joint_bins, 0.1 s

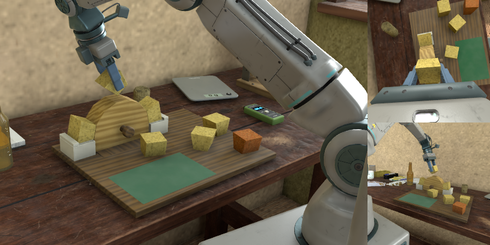R joints -31 49 -21 64 -8 72 105, 681 132 184, 6 -39 -92, -100 -8 -3, 51. Torso joints 463. Camera -338 581 569, 77 -50 -40, -52 -85 5

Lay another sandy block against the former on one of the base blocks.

121 135 126 121 123 134 132 100 128
